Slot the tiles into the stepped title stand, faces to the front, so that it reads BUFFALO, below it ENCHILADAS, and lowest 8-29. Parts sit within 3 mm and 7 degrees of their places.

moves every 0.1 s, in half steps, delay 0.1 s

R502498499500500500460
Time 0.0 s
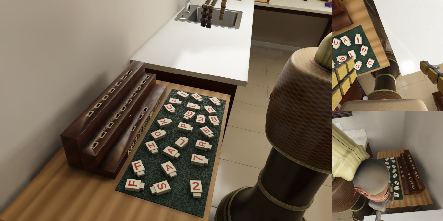C536 R552584524501600499558500581132e613446470

R501502488498504501460
R500510470496508500460
R499522451494512501500
R498534431491516500500
R494542412490516498460
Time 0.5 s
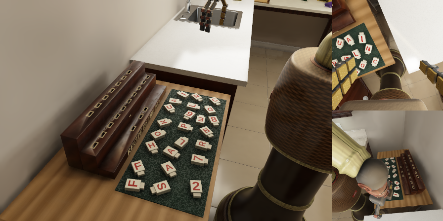C536 R551588516501600496564503577128e612447470

R492550400490516498460
R491554394487514498460
R493556393487512498460
R493556393489510497460
R496558394488510495460
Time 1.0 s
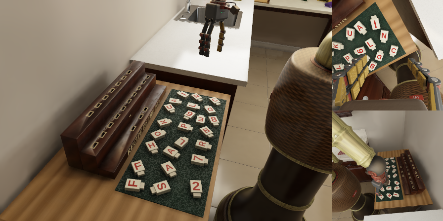C536 R548602489503599487574507567085e605450465

R494558395488510495466
R494560395488508495500
R493562397489508492500
R493562397491508491500
R494564399491508491500
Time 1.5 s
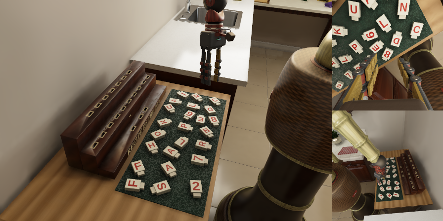C536 R546620460509597479580506560046e591459459

R495566401491510491500
R496564412491512491500
R496558428493512490500
R496548450494510494500
R498538471496506497500
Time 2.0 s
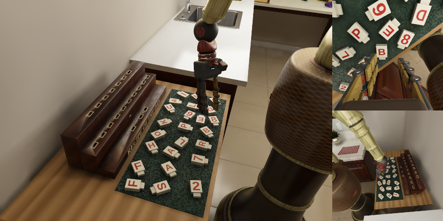C536 R544637436517595472585500552046e575473451

R502524487497504499500
R503508496
hold
hold
hold
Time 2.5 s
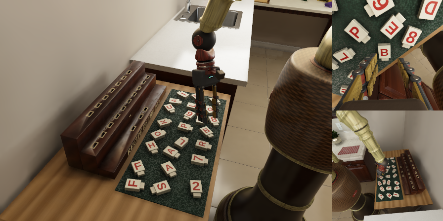C536 R543642434517594471587500550046e571479449

hold
hold
R503494501
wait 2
R504498500
hold
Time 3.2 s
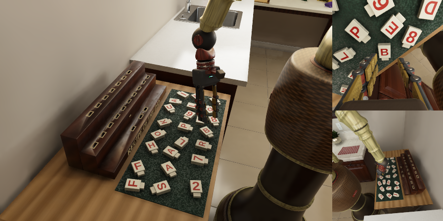C536 R543641434517594471587500550046e571478449

R502500499500500500496
R497512499
R493526499
R493532499
R495528498498502501500
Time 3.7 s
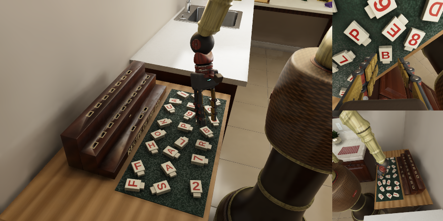C536 R542646433518594470586500550046e569481449

R499514498
R503502501
hold
hold
hold
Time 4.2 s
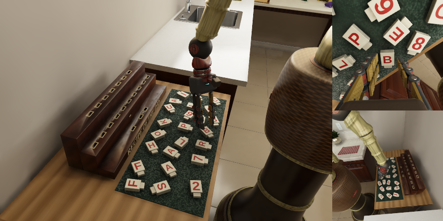C536 R541649433517594470587500549042e567485450

hold
R502502499
R503510501502500499500
R503520501
R502526499501500502483
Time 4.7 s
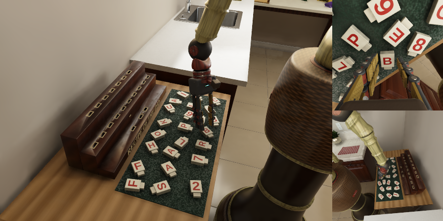C536 R541651433518594470587499550042e566486450

R503518501
hold
R503496501
R504496500500500500500
hold
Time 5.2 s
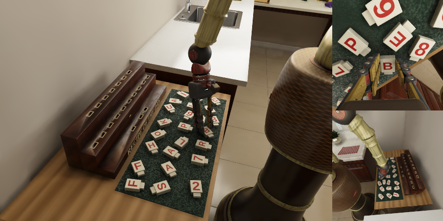C536 R541655433517594470587500549034e564490450

hold
hold
R502492499
R502474499500500500490
R500456500501498502500
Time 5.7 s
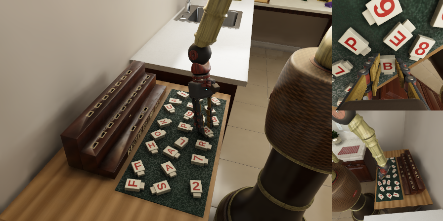C536 R541654433517594470587500549033e564489449

R490450498511486508500
R478456493522472516500
R459458487532462522500
R444458484535458527500
R424452477526462536500
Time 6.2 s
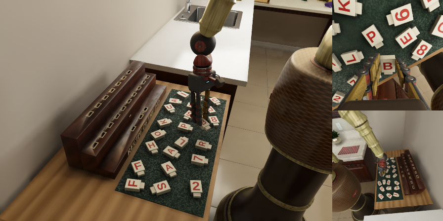C536 R535642432509599491574500567033e570478440

R406444473512468544500
R396442471501472545500
R394444470499474546500
R390446468501476545500
R389448466503476544500
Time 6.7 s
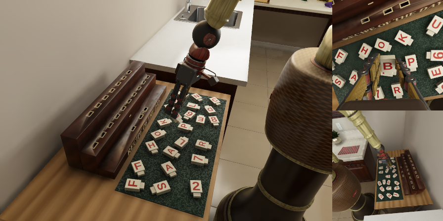C536 R508629424471596497550518585033e576469432

R386448465504478546500
R386450465505478547500
R386452468506480546500
R387456469506480546500
R388460471509482547500
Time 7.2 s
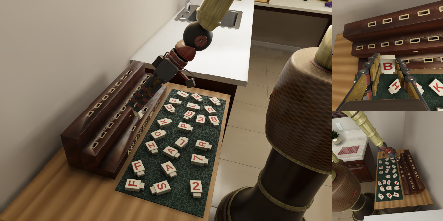C536 R476617415437577491522528594033e575472429

R390462472513486550500
R410470480521498543500
R437482488528514535500
R454488495532524531500
R465494498532528526500
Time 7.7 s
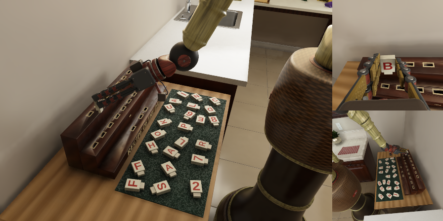C536 R452610409414550501511516598033e568484422

R470498502530530523500
R478506505522524516500
R484508504512516510500
R493504504
R500498504
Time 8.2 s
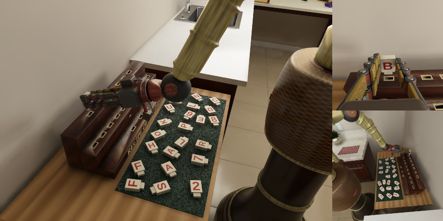C536 R444611408410534527528500596033e561497409

hold
Re484506491
hold
hold
hold
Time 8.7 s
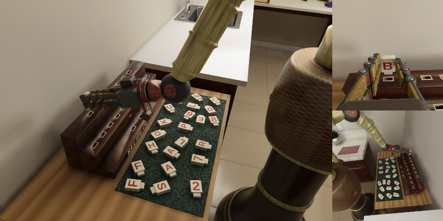C536 R444612408410534527528500596033e560498409

R507496501
R511496499
hold
R506496499
R504498500
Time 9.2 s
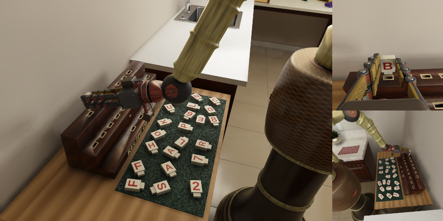C536 R445612408410535527528500596033e560497408

R504502500
R503506501
R503506501
R503504501
R504504500
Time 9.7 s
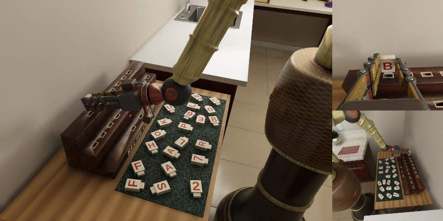C536 R445614408410535527528500596033e560499408

R504504500
R503504501
R503504501
R503506501
R503506501
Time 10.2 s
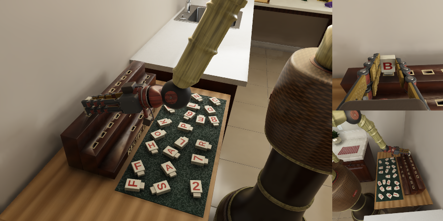C536 R445616408410535527528500596033e559501408

R503504501
R503504501
R503504501
R503504501
R503504501
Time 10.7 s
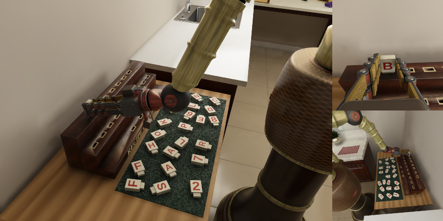C536 R445619408410535527528500596033e558503408

hold
hold
R503500501500500500510
R503500501500500500509
hold
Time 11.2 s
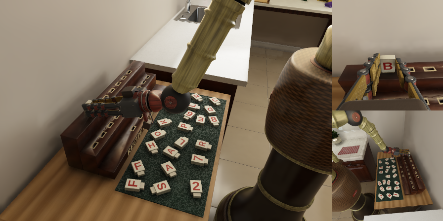C536 R445619408410534527529500596033e558504407

hold
hold
hold
R517490498
R537482492
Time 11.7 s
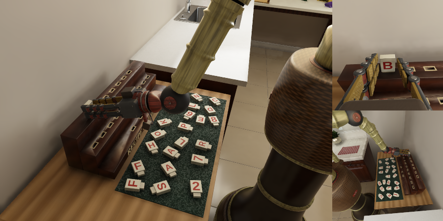C536 R445620408410534527529500596042e558504408

R550480496496496493500
R556482511490488481500
R561492534478484467500
R567504555469486455500
R569516566465492451500
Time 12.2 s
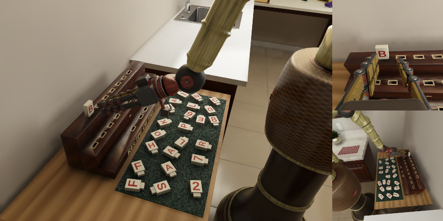C536 R459617411416552514521507598042e564490413

R563518564464498453500
R561522560465504455500
R568526573473516453500
R574532588482524449500
R576536593487530446500
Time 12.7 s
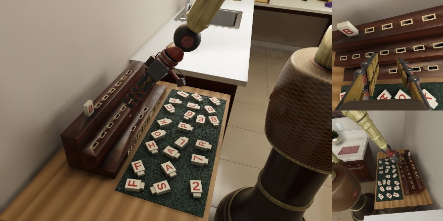C536 R476624429445584498533524591042e571477433

R576538598490534447500
R577544602485538447500
R574546597477540449500
R569544588472542451500
R564546579469542453500
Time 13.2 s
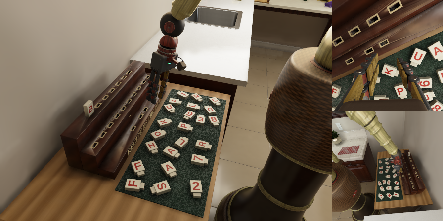C536 R495636454489599493569513571042e565479449

R552544565470540460500
R540540549475534466500
R526534532483524477500
R516530517491514487500
R511518508497506495500
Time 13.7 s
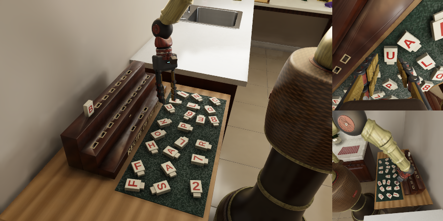C536 R505647468514594470589501546042e558495468

hold
R503496501500500500500
hold
R503496501
hold
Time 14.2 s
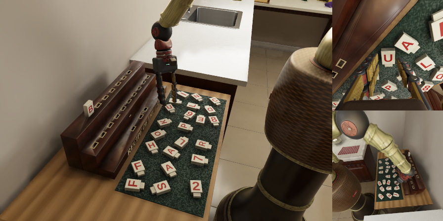C536 R506649468515594469589500545042e556499470

hold
hold
hold
R504496500
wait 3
R504504503
R504512503500502500500
R504522503
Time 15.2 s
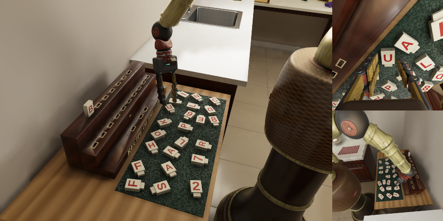C536 R506649469515594469589500545042e556499470

R501526502500500500483
R503518501
hold
hold
hold
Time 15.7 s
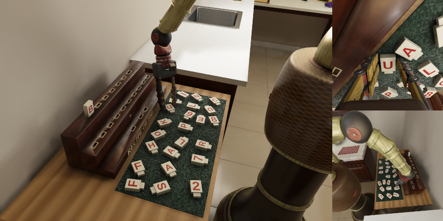C536 R506655469516594469590500544041e555503470

hold
hold
hold
hold
hold
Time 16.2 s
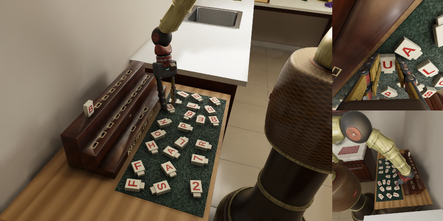C536 R506655469516594469590500544033e555503470

R503494501
R503476501
R502454499502498504500
R490442489509488513500
R480442475518476522500
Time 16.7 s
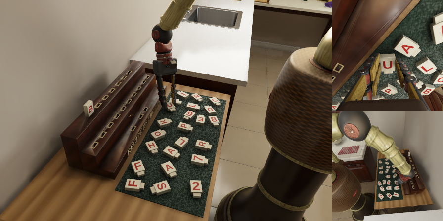C536 R506650469514594470589500545033e556499470

R462440459527466533500
R448440448530460540500
R440440441532460544500
R436442439531462547500
R431440433524462550500
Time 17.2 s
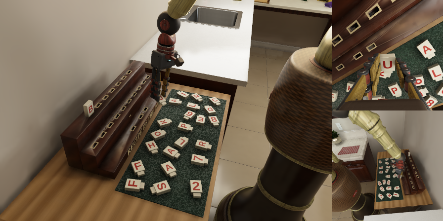C536 R494635458489599494570512571033e564481452

R426440428516464552500
R423442427512468553500
R423446427510470553500
R427452430516476552500
R435460437523482549500
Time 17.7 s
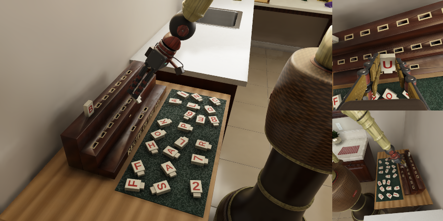C536 R474621439445583500535523591033e571475439

R437464445531490547500
R435468450537500548500
R442478458538508546500
R453488471532514540500
R466496482523514531500
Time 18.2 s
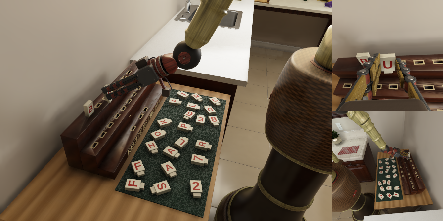C536 R455612423415551515521507597033e566485423

R476504492513512520500
R487506500506506511500
R496502502
R504498503
Re482506491
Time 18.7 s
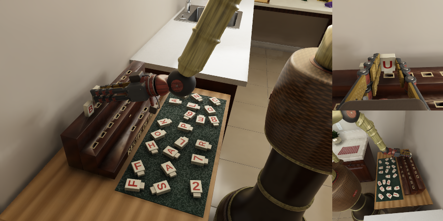C536 R449614420410534527528500596033e561497416

hold
hold
hold
hold
hold
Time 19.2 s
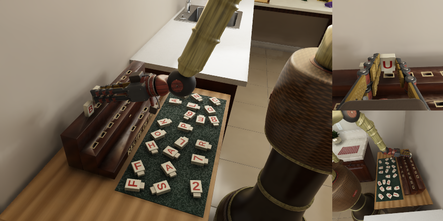C536 R449614420410535527528500596033e560496415

R504494503
R504496503
hold
R503496501501502502500
hold
R504496500
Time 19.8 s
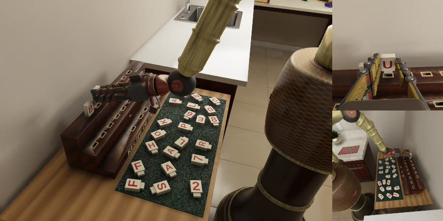C536 R449614421410534527529500596033e560497415

R504500500
R505504502
R503504501
R503504501
R503504501
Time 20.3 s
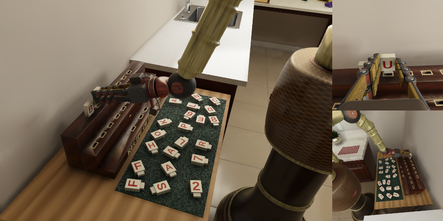C536 R449615420410534527529500596033e560498415

R504504500
R504504500
R503504501
R503504501
R503504501
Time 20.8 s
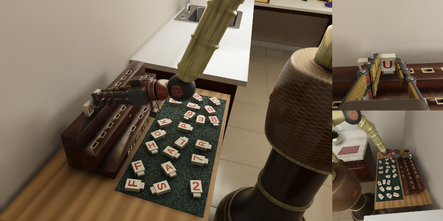C536 R449617420410534528529500596033e559500415

R503506501
R503504501
R503504501
R503504501
hold
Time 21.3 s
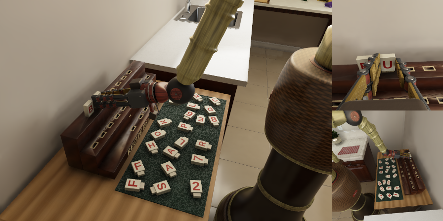C536 R449620420410534528529500596033e558502414

hold
R503498501500498500510
R504498500500500500509
hold
R503496501
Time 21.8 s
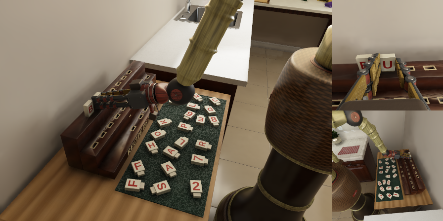C536 R449620421410534527529500596034e558502415

hold
hold
Re490502498
Re482498496
Re475496495
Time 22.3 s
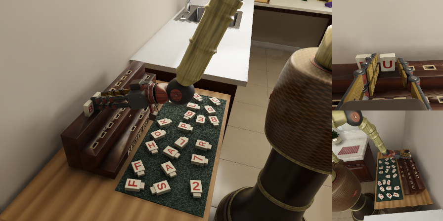C536 R449620421410534528529500596042e558502414

Re471494493
hold
Re461490491
Re463490490
R506494499
R520490496
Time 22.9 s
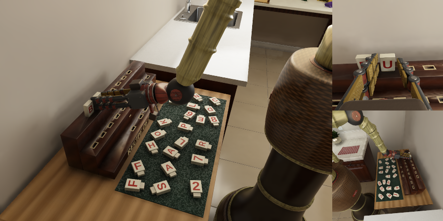C536 R449620421410534527529500596042e557501414

R537484489499498498500
R544482481495490491500
R540482472490480481500
R534492462482472466500
R529502453476468458500
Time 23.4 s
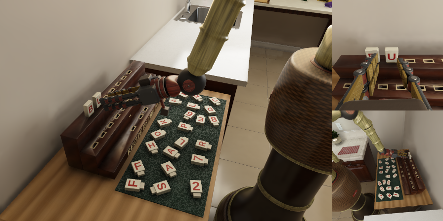C536 R458618415412544516519502598042e561493415

R528512447473468453500
R530518441473472449500
R530522437486482444500
R529526435500490444500
R524520438502492456500
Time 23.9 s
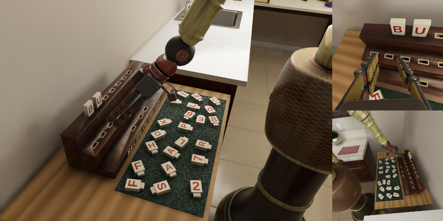C536 R465623400440579489502516599042e565480421

R516510458501496472500
R512504480503498485500
R511504490505500488500
R511506487503500489500
R509506482502500487500
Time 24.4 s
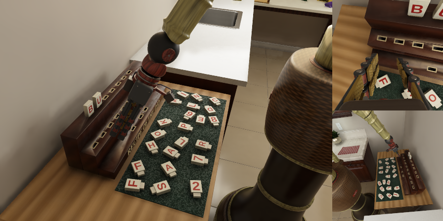C536 R468626392458590490503512599042e562481417

R509506482502498487500
R507504483501498488500
R509506484501498488500
R509508479503498485500
R516524458506498468500
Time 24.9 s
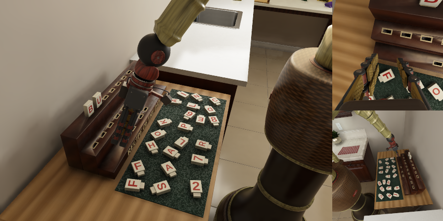C536 R470629387470595491503510599042e560483414

R523538436505498450500
R522548430504500444500
R519550433502502444500
R518544448503504451500
R518538461504504460500
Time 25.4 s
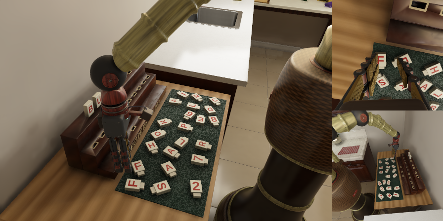C536 R474641371515599496506503600042e548507404

R516534475501504472500
R513530486500502482500e483622493
R508518494500502491500e486586496
R506508499
hold
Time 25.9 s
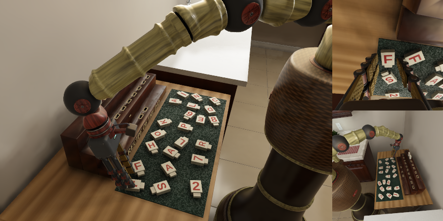C536 R476649366534594498508500600042e542535400

hold
R506502503
R507510505
R506522503
R505526502499500503483
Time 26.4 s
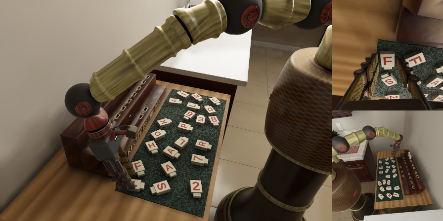C536 R476651366534594497508500600042e542537401

R505518502
R505500502500500500500
hold
hold
hold
